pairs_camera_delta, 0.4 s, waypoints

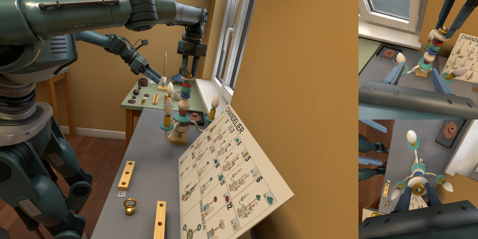R 39 -188 788, -13 90 41, 81 -14 56, 38. L -96 -181 850, 76 58 30, 2 44 -90, 69. Base. Camera 483, 12 -90 -42

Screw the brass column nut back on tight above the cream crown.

R: position x=+0 y=+0 z=+0 rotation rx=+6.5 ry=-46.3 rz=-21.5 | L: position x=+0 y=+0 z=+0 | base forward=+0 left=+0 turn_left=+0.0
